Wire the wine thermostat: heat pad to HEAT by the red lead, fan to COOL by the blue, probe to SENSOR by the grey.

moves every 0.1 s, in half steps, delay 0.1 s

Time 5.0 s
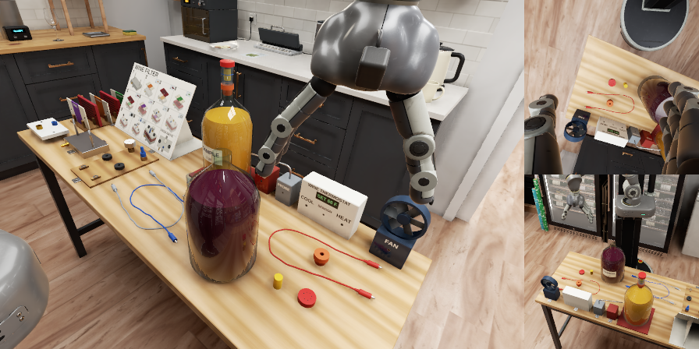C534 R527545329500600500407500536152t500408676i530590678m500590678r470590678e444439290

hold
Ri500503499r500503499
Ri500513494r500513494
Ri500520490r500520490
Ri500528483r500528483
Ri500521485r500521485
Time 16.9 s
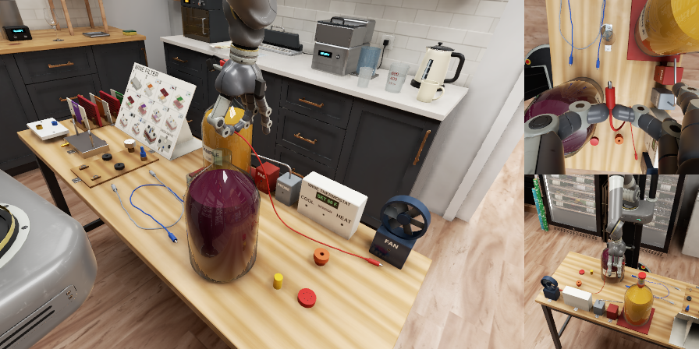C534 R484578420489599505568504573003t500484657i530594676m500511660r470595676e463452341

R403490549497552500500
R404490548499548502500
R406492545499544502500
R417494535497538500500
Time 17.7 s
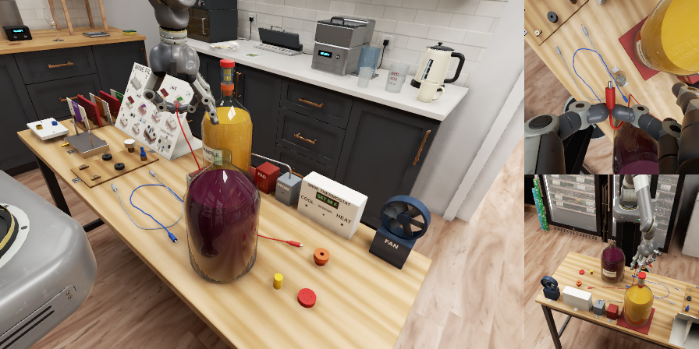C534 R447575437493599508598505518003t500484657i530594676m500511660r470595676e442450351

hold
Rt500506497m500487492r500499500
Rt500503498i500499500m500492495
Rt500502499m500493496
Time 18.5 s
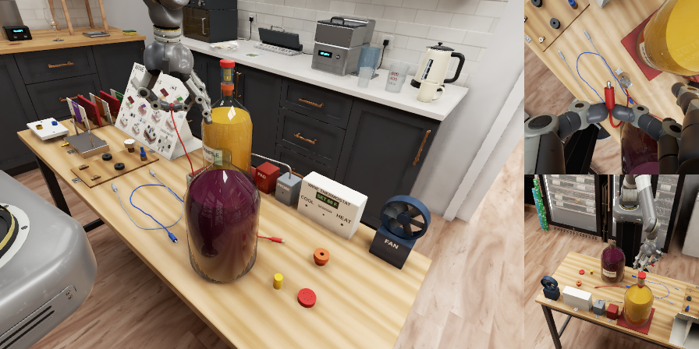C534 R444575438493599508599506515003t500484658i530594676m500511660r470594676e440450352

R500500500500502500500
hold
hold
hold
R519496502500508500500
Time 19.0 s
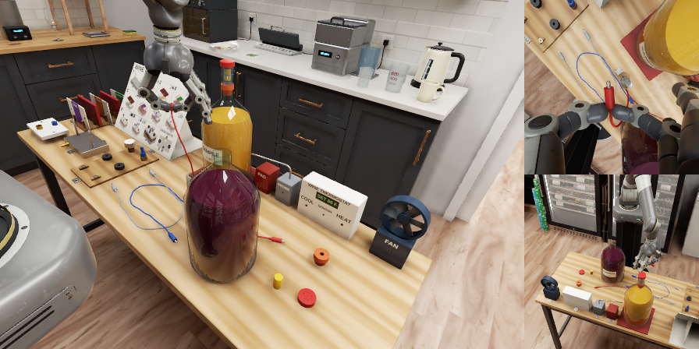C534 R444575438493599508599506514003t500483658i530595676m500510660r470594676e440450352

R541492507500516500500
R562490512500524500500m500494496
R578490515499528502500
R591488518499532502500
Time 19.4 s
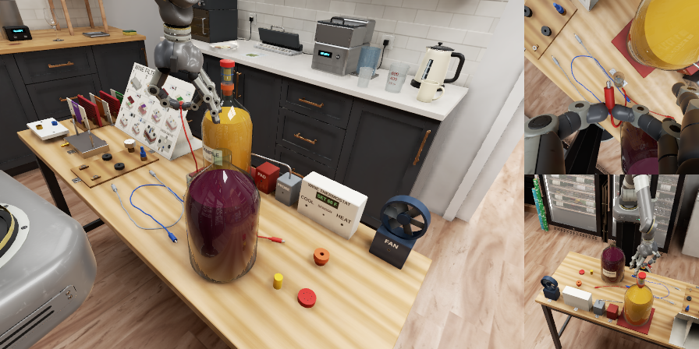C534 R452573440494599508600506503003t500483658i530594676m500510660r470594676e442451352

R601492518499534502500
R604498515500532503500t500503498e543524514
R600506507500526503500t500504498m500492495
R586518496499522504500t500503498m500493496
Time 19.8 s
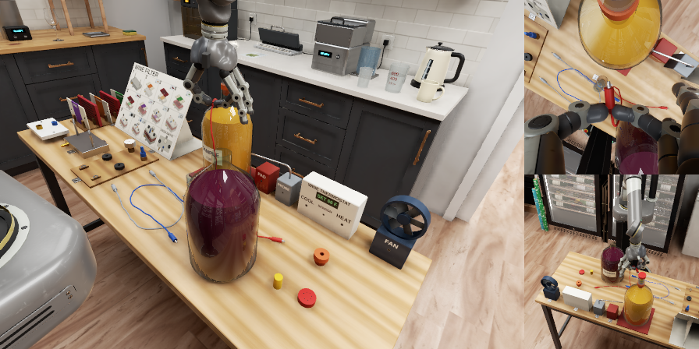C534 R474572444494599509597508478003t500483658i530594676m500511660r470594676e450455356

R568532483501520506500t500502499m500495497
R553552463501524506500t500503498m500494496
R542566446501528506500t500503499m500495497r500501500
R529580443502530507500t500503498m500494496
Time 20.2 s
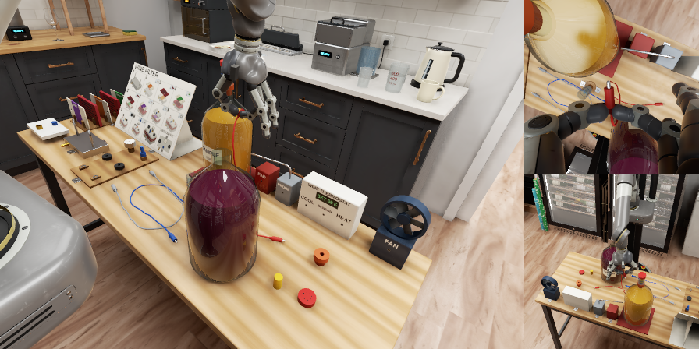C534 R490579440491599509591512461003t500483658i530594676m500511660r470594676e458460358

R518588450503530505500t500504498m500492495
R509596466502526504500t500505497m500491494
R505602481502522507500m500490494
R503604497502518507500t500506497m500489493
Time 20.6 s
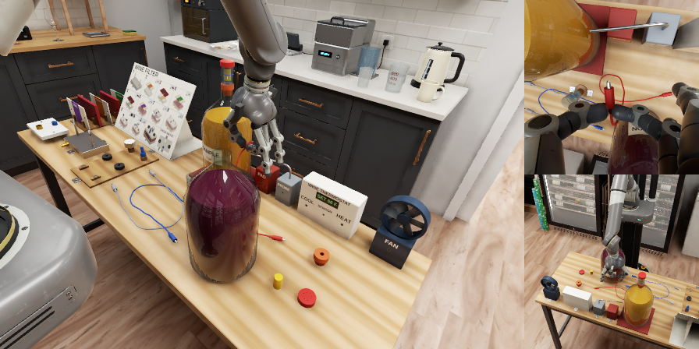C534 R494598430489599513580516443003t500483657i530595676m500510660r470595676e464464359

R501602511502514507500t500507497m500488493
R500600526503510505500m500487492
R503598534503508505500t500508496e542580534
R507588539505506504500e537578530
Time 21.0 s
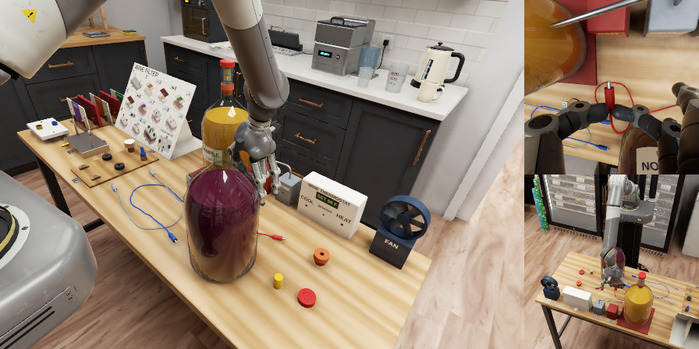C534 R495621432485598515572521434003t500484657i530595676m500510660r470595676e473478367

R512572539503504503500e527572527
R513550534e516556521
R511532527503500500500e509540515
R507514516
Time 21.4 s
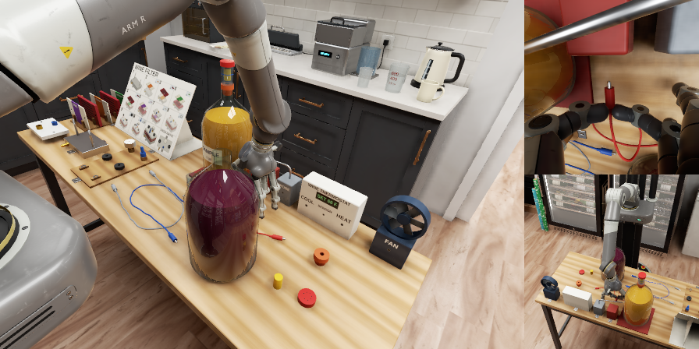C534 R497638439482597516569524432003t500484657i530595676m500511660r470595676e479494373

Rt500506497m500489493r500499500
Rt500504499i500499500m500492496
Rt500503499m500494497
Rt500504498i500502499m500492495r500502499
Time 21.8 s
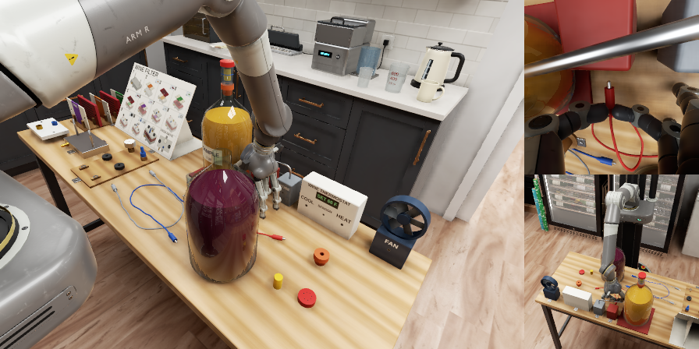C534 R498640442483597517569525432003t500484658i530594676m500511660r470594676e479497374

R503500505499500502500t500506497i500503499m500488493r500503499
R508502509496498502500t500507496i500502499m500487492r500502499
R511502512496498502500t500508496
R511500512i500499500r500499501
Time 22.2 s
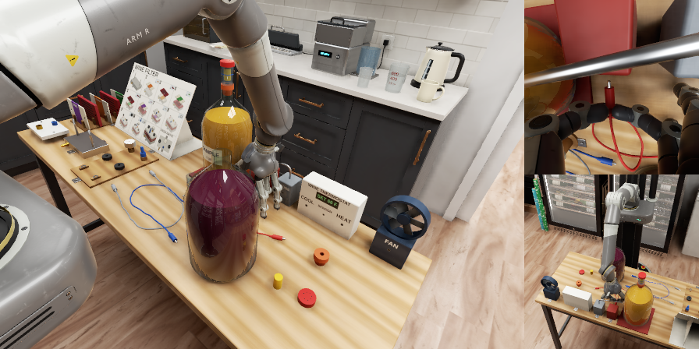C534 R499640443482597516570524432003t500484658i530596676m500510660r470596676e479498375

R511500512
R510500513
R508500512503508500500
R507500511504516498500
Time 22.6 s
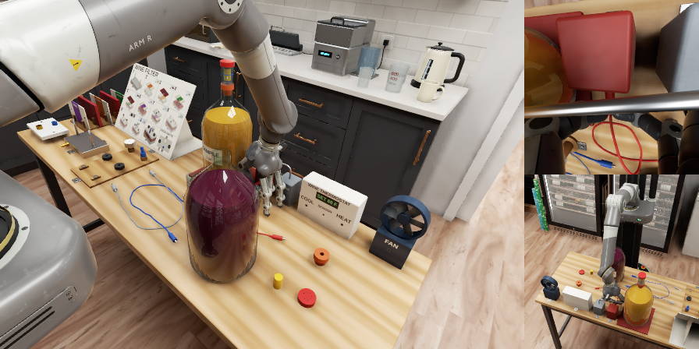C534 R501640445481597515570524432003t500484658i530595676m500511660r470596676e479501376

R510498510504514495500m500485491r500499500
R511500515503508497500t500509495m500483489
R513500519t500512493m500481488
R516498521t500513492m500478486
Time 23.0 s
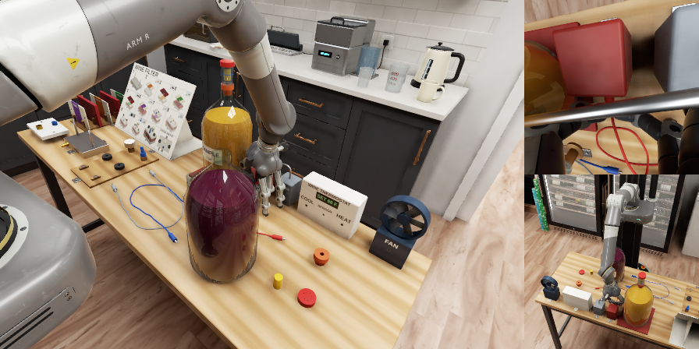C534 R502640446484597519564525427003t500484658i530595676m500511661r470595676e479501376

Rt500515491m500476484
Rt500516490i500499501m500473482
Rm500473481
hold
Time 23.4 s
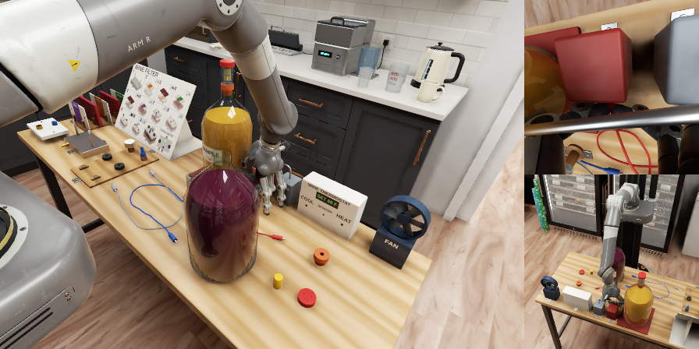C534 R503640447483597519564525427002t500485658i530595676m500511661r470596676e479502377

Rt500516489
R505498507
R500498500
R498500499
R497500497
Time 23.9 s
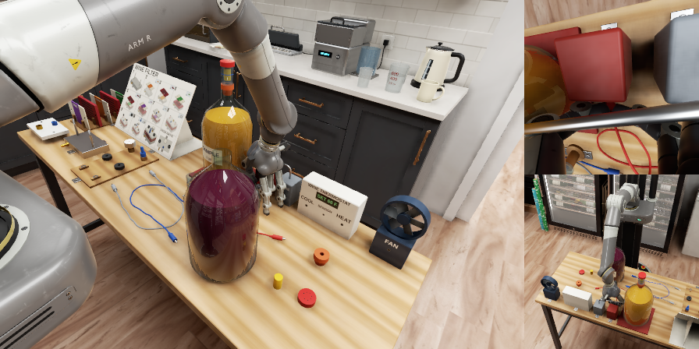C534 R503640447484597519563525427002t500485658i530595676m500511661r470595676e479501376

R497500497
hold
hold
Rt500515490i500503499m500475483r500502499
Rt500507495i500514492m500487491r500509496
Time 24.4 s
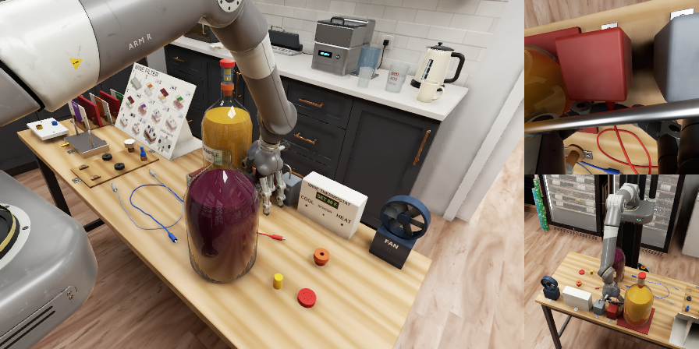C534 R503640447484597519563525427002t500485658i530595676m500511661r470595676e479501376

Rt500498499i500524485m500502497r500517490
Rt500495500i500521486m500507499r500522486
Rt500494500i500514490m500508499r500519486
Ri500508494m500507501r500513490
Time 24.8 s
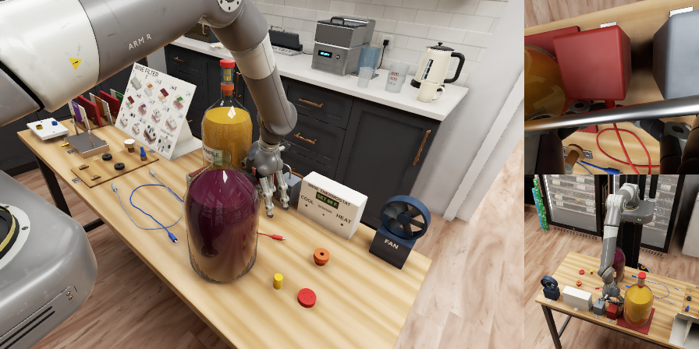C534 R503640447484597519563525427008t500483658i530617663m500514659r470615665e479501376

Rt500495500i500506496m500503501r500507494
Ri500504497
R496488499m500499500
R498470493
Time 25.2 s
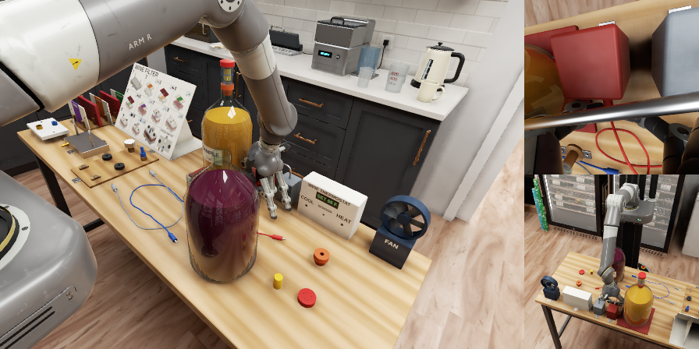C534 R503640446484597519563525427016t500479657i530625657m500519660r470624657e479500376

R507456479497506497500
R516456461494512498500t500499500
R528468440491520498500t500502500
R543488422486528499500
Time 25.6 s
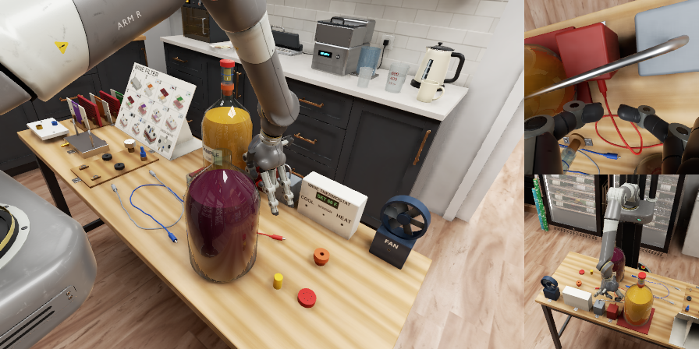C534 R505632440487597518559522422017t500477658i530625657m500518660r470624657e477492373

R551502410481536498500
R554508402478540498500
R548510397480544499500
R535508397480548499500e497492497
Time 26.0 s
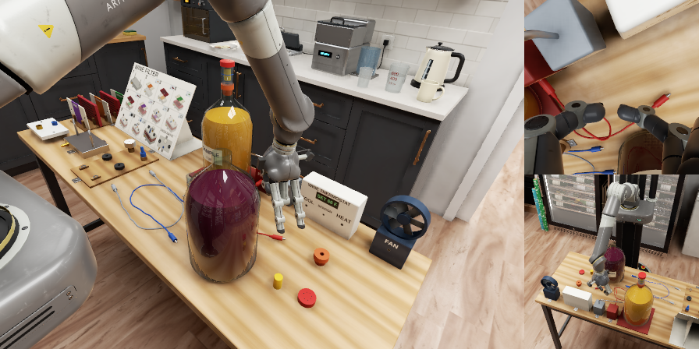C534 R516632420492599508534510407015t500479658i530625657m500518660r470624657e476487371

R518512409480546499500e493494502
R502520432486538499500e491504511
R494530457490526500500e493514515
R495536478493512499500e501524514
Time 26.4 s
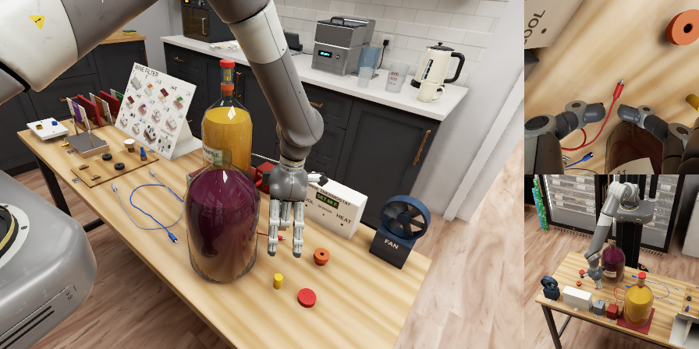C534 R519636401493600499502499400015t500479658i530625657m500518660r470624657e475486371

R498530490496504499500e504522511
R498514499e501510506
Re499502502
R498500499500500500500
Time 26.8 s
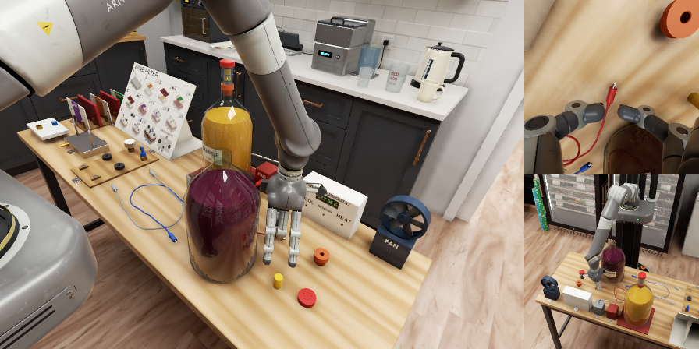C534 R519640400493600497499497400015t500479658i530625657m500518660r470624657e476490373

hold
R501508498t500496500m500505500
R503518500
R503528500m500504500
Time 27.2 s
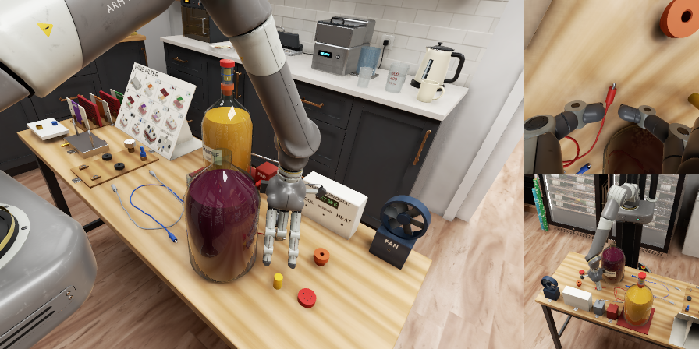C534 R519642399493600497499496400018t500478658i530625657m500520660r470624657e476490373

R503532500
R501532498
R501526498
R500518500
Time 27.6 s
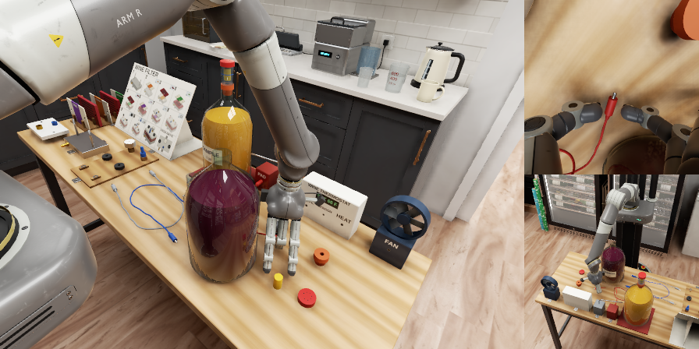C534 R519649399493600496499496400023t500476658i530625657m500523660r470624657e478496374

hold
Rt500499501
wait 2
Rt500505501m500495500
Rt500504501
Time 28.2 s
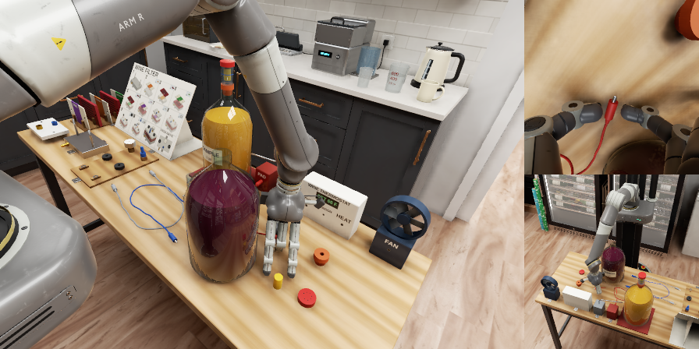C534 R519650399493600497499497400023t500476657i530625657m500522660r470624657e479497375

R500502497t500504501m500495500
Rt500503500m500495500
Rm500495500
R500502500t500503500
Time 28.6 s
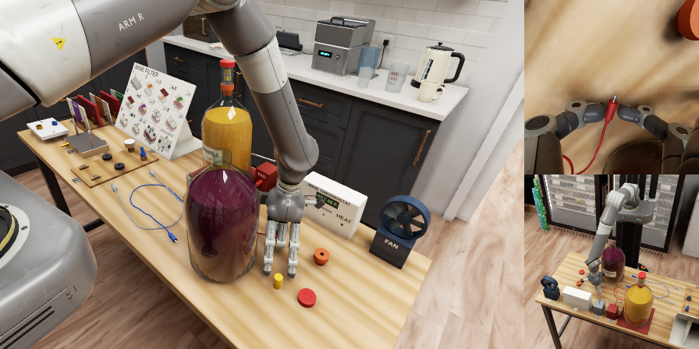C534 R519650399493600497499497400013t500480657i530625657m500517660r470624657e479497375

R507498504500500497500t500503501
R516494506499502494500t500499500m500499499
R525494510499502489500t500500499i500497502m500496498r500497503
R531496513499502486500t500502498i500493506m500493497r500494505
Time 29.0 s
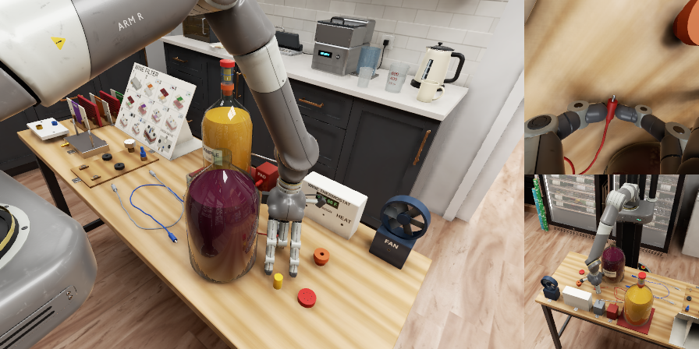C534 R521649400495600497498497400009t500482658i530625657m500514660r470624657e478497375

R534500515500502484500t500504498i500493506m500493497r500493506
R535502514500502484500t500503499i500492506m500496498r500492506
R528506510500502487500t500504499i500492506m500495498r500492506
R518508507499502492500i500492506r500492506
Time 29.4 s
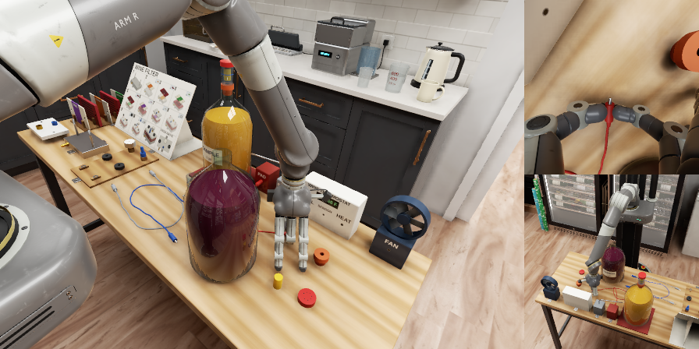C534 R529649403506600497496497400006t500482657i530617663m500511659r470617663e475499379

R510506503i500492505m500494498r500492505
R506506502i500492505r500492505
Ri500492505r500492505
Ri500492505r500492505
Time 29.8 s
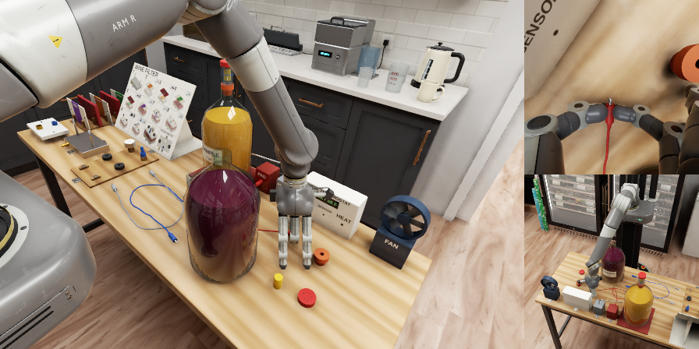C534 R531649404509599495495496400005t500483657i530607670m500511659r470613666e473501380

Rt500502499i500495503m500495498r500494504
Rt500501499i500500499m500498499r500499501
Rt500499500i500502499m500501500r500501499
Rt500498500i500502499m500502500
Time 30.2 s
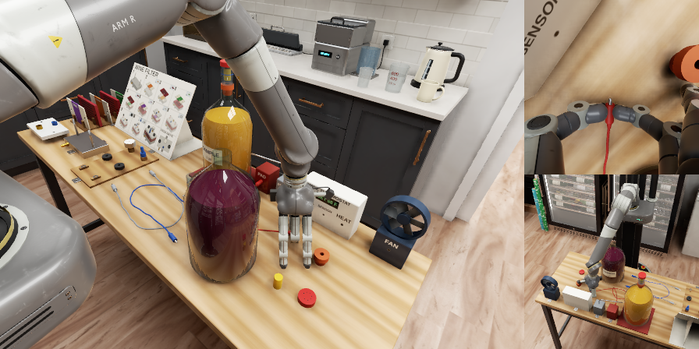C534 R531649404510599495495495400005t500482657i530604672m500511659r470612667e472501381

Rt500496500m500504500
Rt500495500m500505500
Rt500493500i500509494m500510500r500505497
Rt500496501i500512491m500507501r500508494
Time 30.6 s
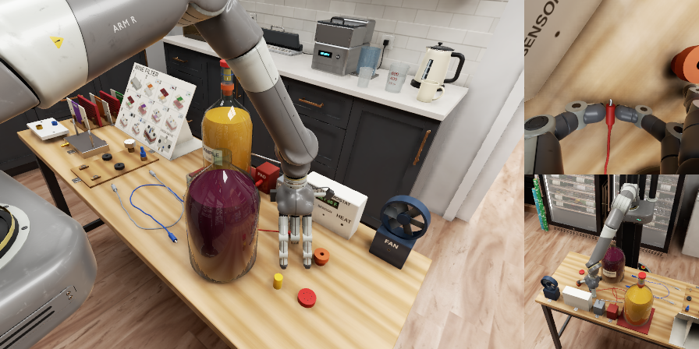C534 R532650404510599495495495400012t500479657i530607670m500515659r470614665e473501381

Ri500515488m500505501r500509493
Rr500507494
Rt500499501r500504497
Rt500499501i500503498r500501499
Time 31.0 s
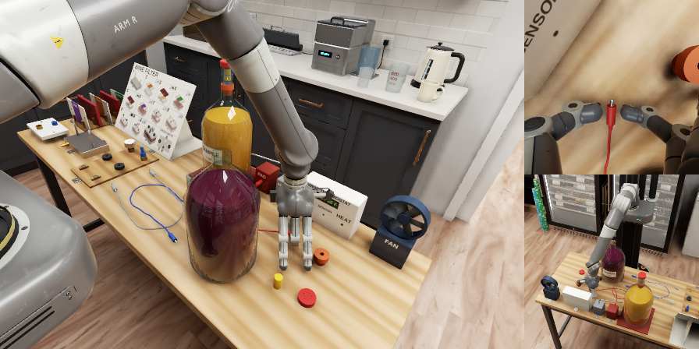C534 R532650404510599496495496400023t500476657i530622659m500522660r470623658e473501380

R498502499500502497500
R487502500499510492500
R476504501498520483500t500499502
R470506502498524480500
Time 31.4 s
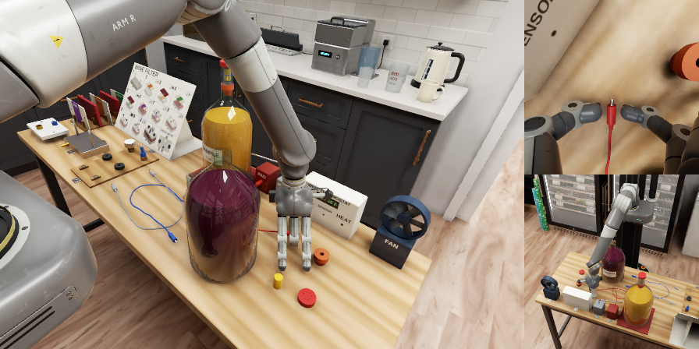C534 R531650404512599496491497400023t500475657i530625657m500522660r470624657e471501382

R470508502497524482500
R482508500496514489500
hold
Rr500499501
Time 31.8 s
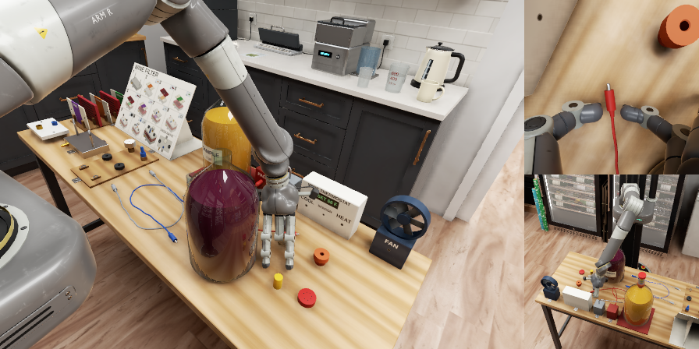C534 R526650404523597492476498403022t500476657i530625657m500522660r470625656e457502389

Rt500498503m500501501
Rt500502502m500497501r500500501
R497508497t500503501m500496500
R497508495t500504501m500495500
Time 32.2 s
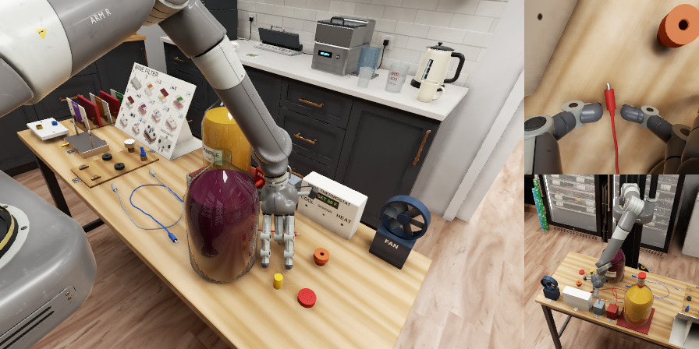C534 R526650404524597492476498403022t500477657i530625657m500522660r470625656e456502389

R497508495m500495500
Rt500503501m500495501
Rm500495500
R498508496t500503501m500495500
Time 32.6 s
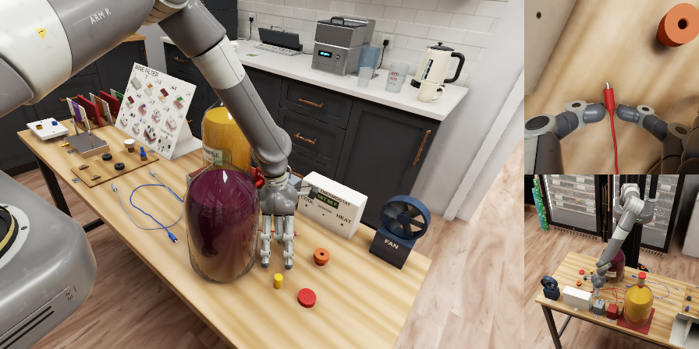C534 R526650404523597492476497403012t500480657i530625657m500516660r470624658e456502389

Rt500503501m500495500
Rt500503501m500495500
Rt500499500m500498499
Rt500501499i500497502m500495497r500498502
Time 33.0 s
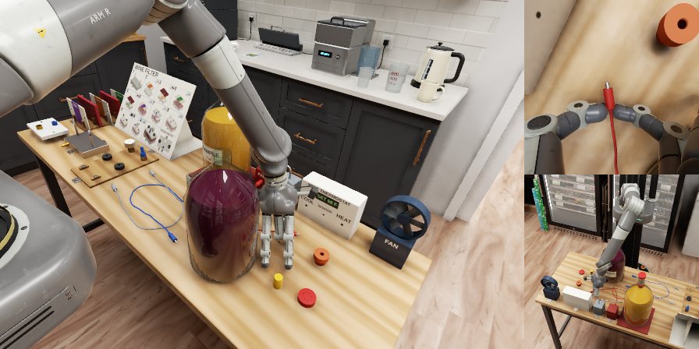C534 R526650404523597491476497403005t500482657i530625657m500511660r470624658e456502389

Rt500502499i500494505r500494505
Rt500504499i500493506m500494497r500492507
Rt500505499i500492506m500493497r500491508
R498506499i500492506m500492496
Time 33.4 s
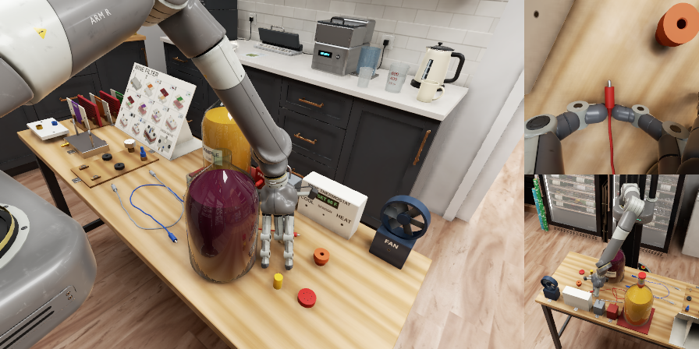C534 R526650403523597491476496403004t500482657i530620661m500510659r470623659e456502389

R500500500t500506498i500492506m500491495r500490508
R502494501i500492505m500492496r500489509
R500486503t500506498i500492505r500489508
R500482503i500493504
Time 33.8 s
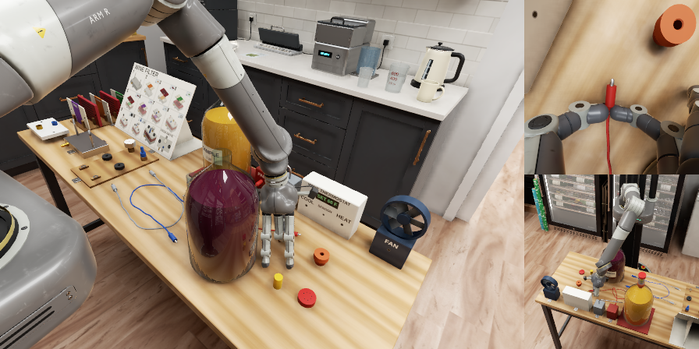C534 R526649403523597490476495403000t500484657i530610669m500508658r470617663e456502389

R500476503i500492504m500492496r500494504
R500470500m500493497r500494504
R500468500t500502499i500494503m500496498r500494504
R500470500t500502500i500497501m500496499r500497502
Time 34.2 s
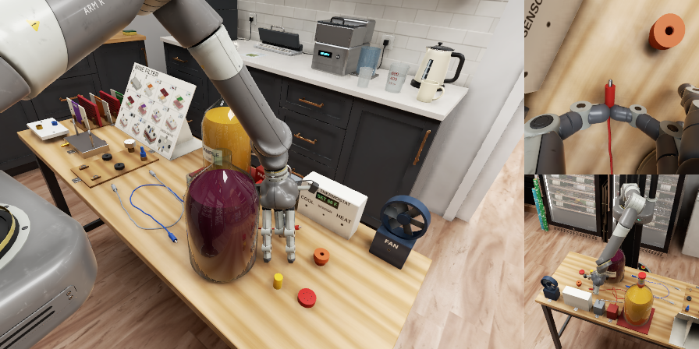C534 R525644403523597491476497403000t500486657i530600674m500507659r470608670e454497388

R500474500i500501500r500501499
R500480500i500503498r500503498
R501490498t500503499i500504498m500496498
Rr500500499
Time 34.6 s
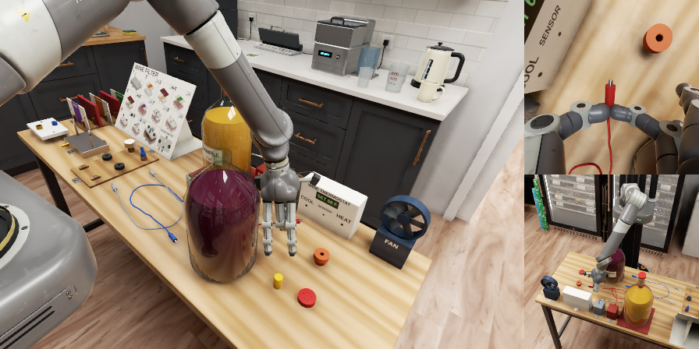C534 R525638403523597491476497403000t500486658i530599674m500507660r470606671e453493387

hold
hold
R503486500502496501500t500504498m500494497r500497502
R508472496502490504500t500505498i500498501m500492496r500494503
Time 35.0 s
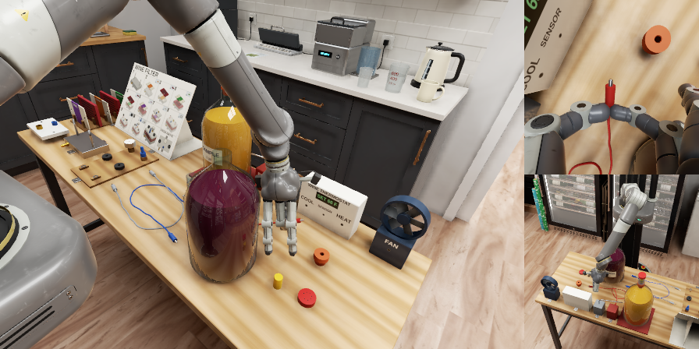C534 R526638403523597491476497403000t500486658i530602673m500507660r470606671e453493387

R519474490502482507500i500496502r500492504
R528482484502472510500t500506497i500495502m500491495
R535490480504460514500t500507496i500496502m500489493r500495502
R540492476506452518500t500508495i500497501m500487492e606474421
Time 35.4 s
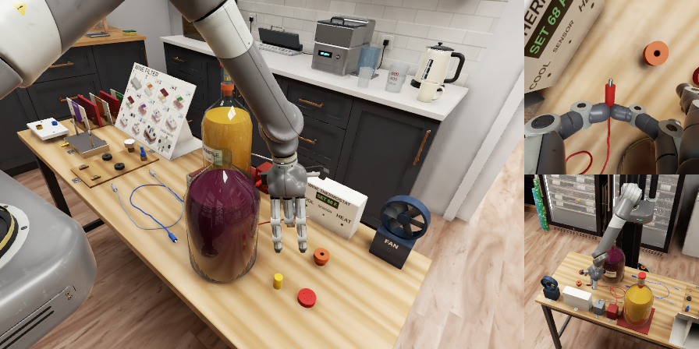C534 R529633401520598496490497401000t500486658i530598674m500507660r470598674e460487380

R543494473505450519500t500509495i500498501m500486491r500498501e606486419
R543496470503448518500t500510494m500484490r500499501e595498422
R538500469502446520500t500511493m500483488
R537506468499446520500r500499501
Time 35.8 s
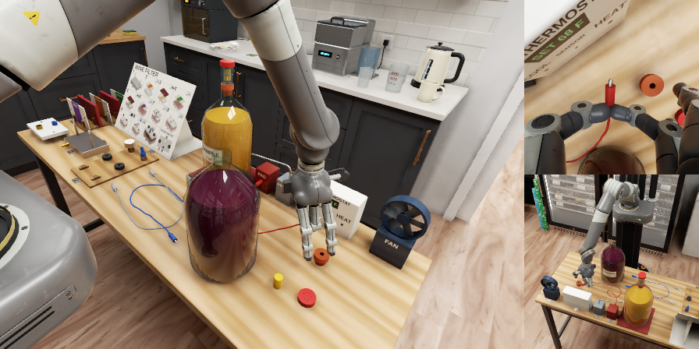C534 R538632396507600503529501404000t500486658i530595676m500507660r470596676e481484364

R535514464498450519500
R531520466496454517500
R527524476497462513500
R527528489497472510500
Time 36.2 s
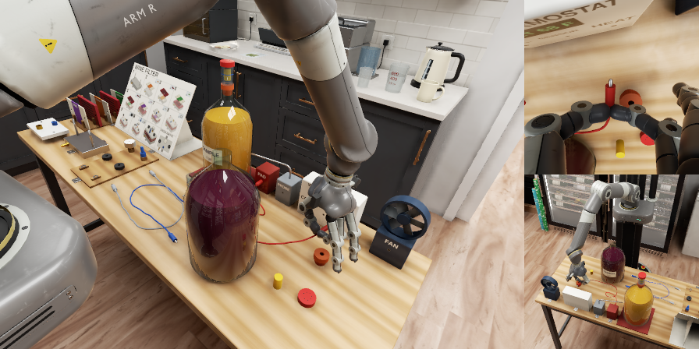C534 R545634389492600501563506422000t500486658i530595676m500507660r470595676e495491354

R526528503498484506500
R523522513499492502500t500510494i500499501m500484490r500499500
R512512510t500509495m500486491
Rt500506497i500498501m500491495r500499500
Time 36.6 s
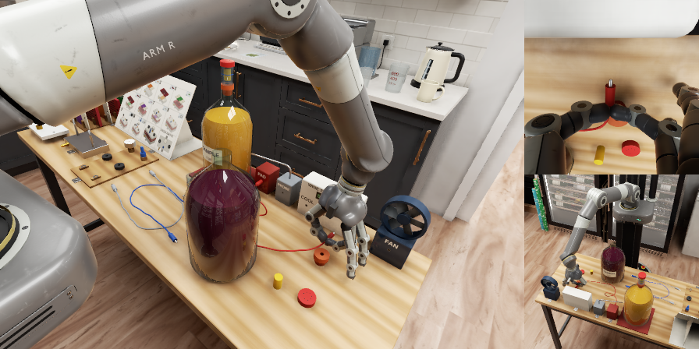C534 R551640388487599497573508432000t500486658i530595676m500507661r470594677e501501354

hold
hold
R516498521497500500500t500505497i500501499m500492495r500501500
R532498539
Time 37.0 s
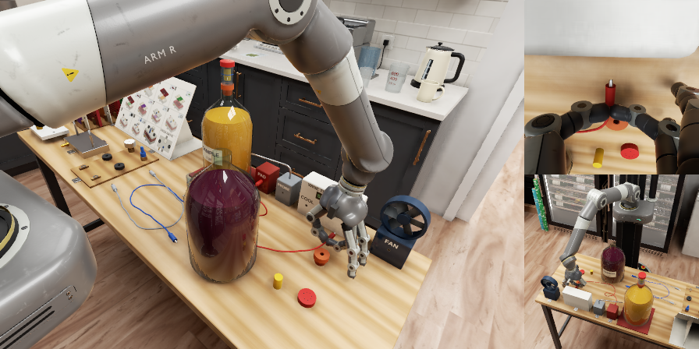C534 R551640389487599497573508433000t500486658i530593677m500507661r470593677e501501354

R528500536497500500500
R518502520m500493496
R511500512t500504498
R510498510i500502499m500494497r500502499
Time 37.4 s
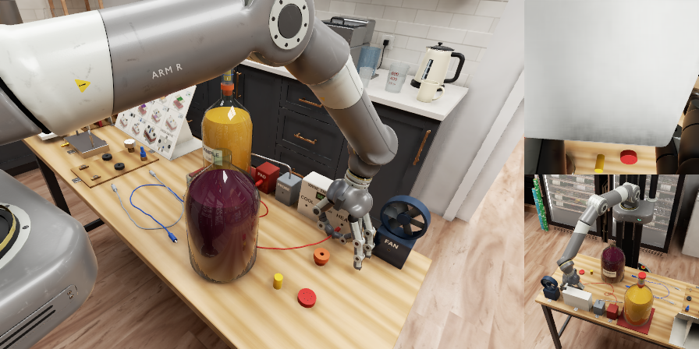C534 R557640395487599495573507432000t500486658i530594676m500507661r470595677e501509358

R506498508501504498500i500504499r500503498
R505498504503506497500i500504498r500504498
R505496504504508495500i500503499r500504498
R506496505504510495500t500505497i500500499m500493496r500501500
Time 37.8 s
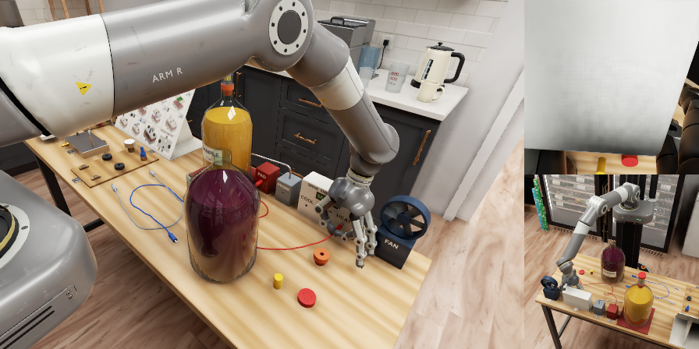C534 R558640397488599496572507431000t500486659i530598675m500507661r470597675e501510358

Ri500498501m500492495r500498501
Rt500506496m500491494
Rt500507496i500498501m500490494r500497501
Ri500498501m500489493
